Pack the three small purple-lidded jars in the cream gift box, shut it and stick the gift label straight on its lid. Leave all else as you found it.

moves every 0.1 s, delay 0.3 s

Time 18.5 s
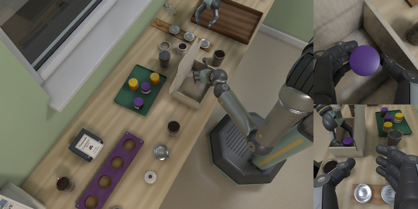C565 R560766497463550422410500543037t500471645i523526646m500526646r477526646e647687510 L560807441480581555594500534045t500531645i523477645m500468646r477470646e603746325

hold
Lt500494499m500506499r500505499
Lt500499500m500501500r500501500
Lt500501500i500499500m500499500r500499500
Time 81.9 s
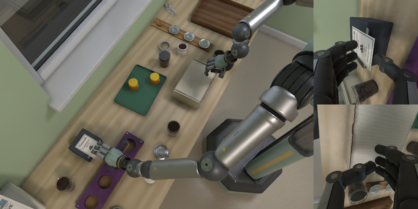C565 R571785433468594510409466523000t500509629i523525647m500525646r477524646e641703481 L432797329423547542541588477030t500524645i523477646m500477647r477477647e548713297

hold
Rt500503496
hold
Rt500501498 Lt500496500i500503500m500504500r500504500
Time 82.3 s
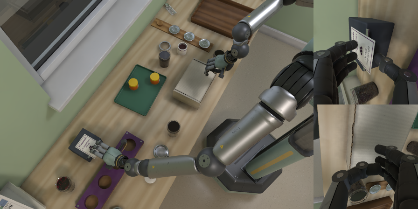C565 R571785433468594510409466523000t500517622i523525647m500525646r477524646e641703481 L430798330423547542541588477030t500524645i523477646m500477647r477477647e547714300

Rt500501498 Lt500495500i500505500m500505500r500506500
Rt500501498 L501499500t500495500m500505500
Rt500500499 Lt500495500i500505500m500505500r500506500
Lt500495500i500505500m500505500r500506500
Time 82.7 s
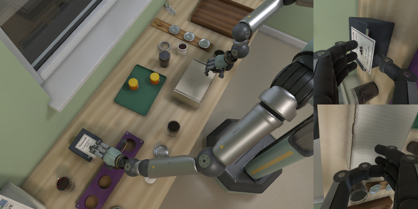C565 R571785433468594510409466523000t500520618i523525647m500525646r477524646e641703481 L430798330423547542541588477029t500524645i523477646m500477647r477478647e547714300

Rt500499499 Lt500495500i500505500m500505500r500506500
Lt500495500i500505500m500505500r500506500
Rt500500499 Lt500495500i500505500m500505500r500506500
Rt500501498 Lt500495500i500505500m500505500r500506500
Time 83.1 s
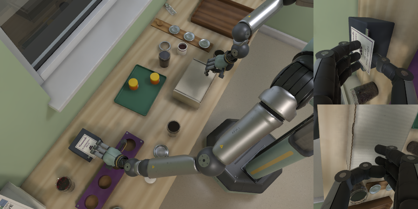C565 R571785433468594510409466523000t500520616i523525647m500525646r477524646e641703481 L430798330423547542541588477017t500518645i523483646m500484647r477485647e547715300

Rt500501498 Lt500495500i500505500m500505500r500506499
Rt500501498 Lt500495500i500505500m500505500
Rt500501498 Lt500495500i500505500m500505500r500501500
Rt500501498 Lt500498499i500501499m500501499r500502499
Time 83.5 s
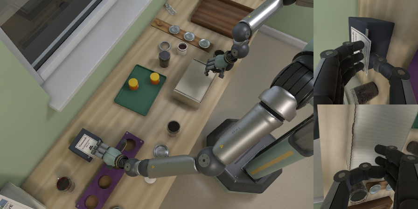C565 R571785433468594510409466523000t500520615i523525647m500525646r477524646e641703481 L430798330423547542541588477005t500513645i523489647m500489647r477492647e547715300

Rt500500498 Lt500494497i500502498m500503498r500505498
Lt500491495i500503498m500504497r500507497
Rt500499499 L502498500t500490495i500504498m500505498r500507497
Lr500508497
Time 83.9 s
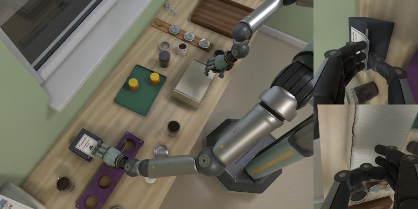C565 R571785433468594510409466523000t500521612i523525647m500525646r477524646e641703481 L430798330423547542541588477000t500510646i523493647m500493647r477493647e547715300

Rt500499499 L502499500m500505498
Rt500500498 Li500504499
hold
Rt500501498
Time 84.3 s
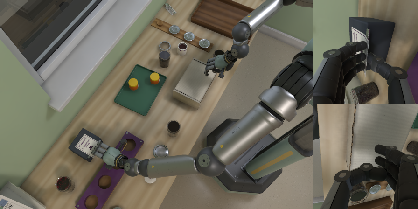C565 R571785433468594510409466523000t500521611i523525647m500525646r477524646e641703481 L430798330423547542541588477000t500509644i523493646m500493646r477494647e547715300

Rt500501498
hold
Rt500501500
Rt500501500
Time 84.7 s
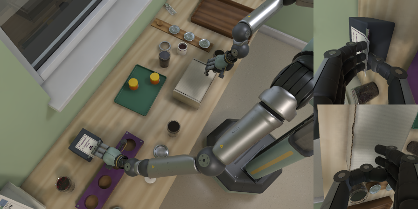C565 R571785433468594510409466523000t500521609i523525647m500525646r477524646e641703481 L430798330423547542541588477000t500508644i523494646m500493646r477494647e547715300

Rt500499499
Rt500499500
Rt500499500
Rt500499499 L502495500
L501490501
Rt500500499 L501484501501500501500
L501480501501500502500
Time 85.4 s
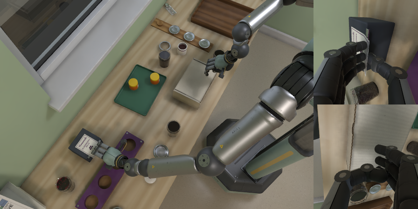C565 R571785433468594510409466523000t500521608i523525647m500525646r477524646e641703481 L430798330423547542541588477000t500508644i523494646m500493646r477494647e547715300

R500500503500496501500 L502477500502500504500m500506498
R498500508499488502500t500500501 L502476500503500506500t500494497r500502499
R496500513499482502500 L502476499504500507500m500508497
R495500514499481503500t500501502 L502476499505500509500i500501499
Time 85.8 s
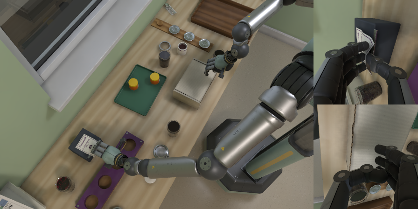C565 R571785433468594510409466523000t500521607i523525647m500525646r477524646e641703481 L430793331422546542540589478000t500506643i523497645m500493646r477498645e548712296

R495501514498481503500t500501501 L504477501506501510500
R495501513498481503500t500500499e512489513 L507479503506501509500e506502496
R495500513498481503500t500499499 L512482507504500508500
R495500513498481503500 L521487513503500506500
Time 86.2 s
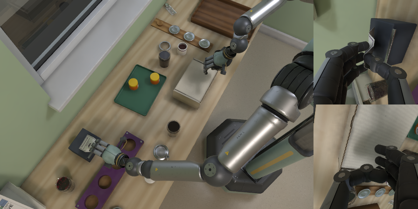C565 R569786437464593501407464503000t500521608i523525647m500525646r477524646e647701487 L430783330418535545531594483000t500506643i523497645m500493647r477500645e551710291

R495500514498480503500t500500499 L531490520502500504500
R495500513499481503500t500500499 L539493526m500509496r500499500
R495501514499481503500 L544497530501500501500
R495501514498481503500t500500501 L546498532
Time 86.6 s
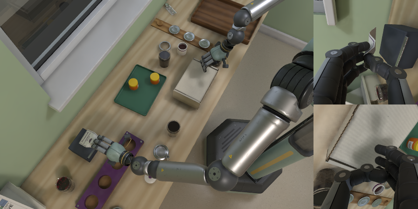C565 R566787443462592488411460477000t500521607i523525647m500525646r477524646e652697492 L435776334415523547520597489000t500506643i523498644m500493647r477500645e555710287

R495500514498481503500 L546498532e512501492
R494500513499481502500 L546499532
R494501513499481502500t500500502e485489496 L546499532
R494500513499481503500t500500501 L546499532
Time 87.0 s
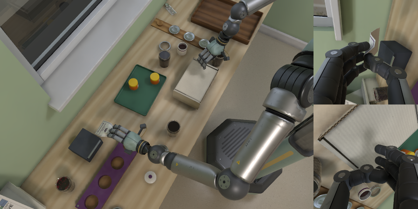C565 R563787448464590475423456454000t500521607i523525647m500525646r477524646e653694494 L453774347414521547518598490000t500506643i523498644m500493646r477499645e563709281

R495500513499481503500t500500499 L546499532
R495500513499481503500t500500499 L546499532
R496500510499485502500t500500499 L547499533e517518506
Rt500500499 L545498532e517519509
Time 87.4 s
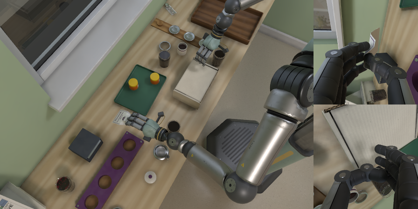C565 R560787454469588463441452434000t500521609i523525647m500525646r477524646e648690493 L472774361414521547519598490000t500506643i523498644m500493646r477499645e569711280

L545499532e520521511
R502500500500500500500 L546499532t500494498m500510496r500500501
Rt500500501 L548499532
L546498532
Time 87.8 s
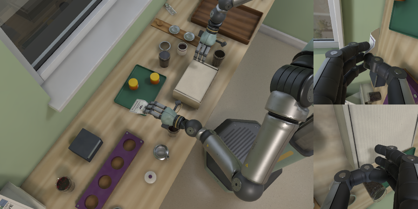C565 R558788458475587456457450425000t500521607i523525647m500525646r477524646e642688490 L491774376414521547519598490000t500506643i523498644m500493646r477499645e577719282

L545499532
Rt500500502 L546500532m500511495r500501499
Rt500500501 L546500532e527520524
Rt500500499 L545500532
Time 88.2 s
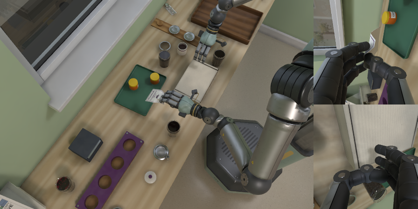C565 R558788458475587456458450425000t500521608i523525647m500525646r477524646e642688490 L511774390414521547519598490000t500506644i523498644m500493647r477498646e589729289

Rt500500499 L546502532500501500500
L546504532
Rt500500499 L545505531
L544506530
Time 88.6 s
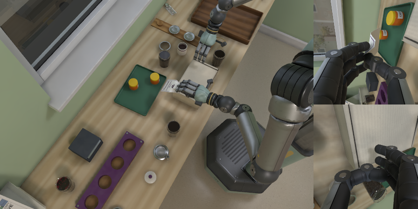C565 R558788458475587456457450425000t500521609i523525647m500525646r477524646e642688490 L530774405415521547518598490000t500506644i523498644m500493647r477499645e601738299

L539505527
Rt500500501 L532505522i500501500m500512494r500500501e517506523
L521503514
L510501506
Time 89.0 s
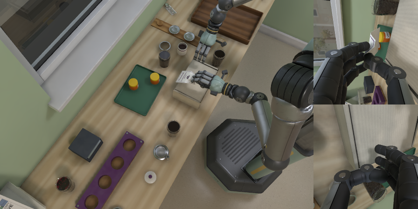C565 R558788458475587456457450425000t500521607i523525647m500525646r477524646e642688490 L549777419415521548518598490000t500506644i523498644m500493647r477499645e615743312

Rt500500502
Rt500500501
Rt500500499
Rt500499499 L500499499
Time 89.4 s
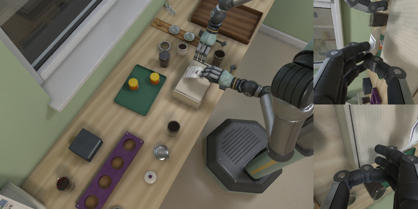C565 R558788458475587456457450425000t500521608i523525647m500525646r477524646e642688490 L559778426415521548518598489000t500506644i523498644m500493646r477498646e621745319

hold
Rt500500499 L499500499
hold
hold
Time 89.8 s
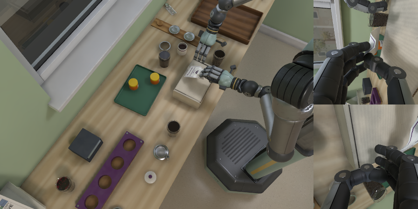C565 R558788458475587456457450425000t500521608i523525647m500525646r477524646e642688490 L559778426415521548518598489000t500506644i523499644m500493646r477498646e621745319

hold
Rt500500501 L501505499
L502511498
Rt500500502 L503515498499499498500
Rt500500501 L503516498498499496500
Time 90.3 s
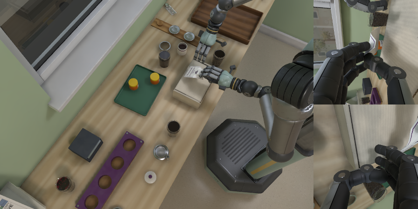C565 R558788458475587456457450425000t500521607i523525647m500525646r477524646e642688490 L558778426415521548518598489000t500506644i523499644m500493646r477498646e620745319

Rt500500499 L505514497496500493500
L506513496494500491500
L506511496494500490500
Rt500500499 L506509496494500490500
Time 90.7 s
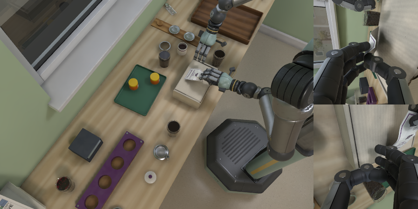C565 R558788458475587456457450425000t500521609i523525647m500525646r477524646e642688490 L559785425415524547521597488000t500506644i523499644m500493646r477498646e621745320

L505507497495500491500
L504506498496500493500
Rt500500501 L502503498498500496500
Lm500513494r500502499
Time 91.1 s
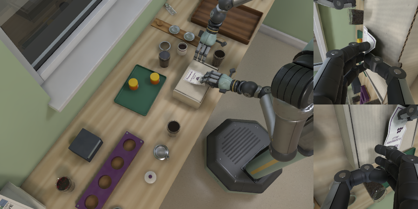C565 R558788458475587456457450425000t500521607i523525647m500525646r477524646e642688490 L562790424420540544535592480000t500506644i523499644m500493646r477499646e623744320

Rt500500502 L500501499
Rt500500502
R500499498t500500501
R496499492t500500499
